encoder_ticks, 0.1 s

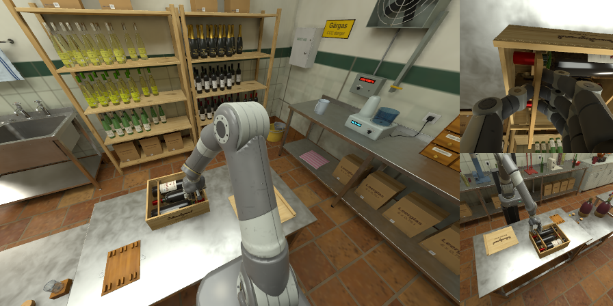R joints 10 29 22 120 -39 20 -55, 594 88 147, 29 5 -95, 2 100 6, 4, tips 0 -15 176, 30 13 178, 0 12 178, -30 11 179. Torso joints 862. Base. Camera 18 122 891, 70 -31 -64, -41 -91 0
2156,2380,2293,3415,1609,2278,1426,4,0,-15,176,30,13,178,0,12,178,-30,11,179,862,0,0,2048

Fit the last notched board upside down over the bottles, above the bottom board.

2156,2381,2292,3420,1608,2273,1429,0,0,-7,172,30,9,176,0,9,176,-30,5,176,862,0,0,2048
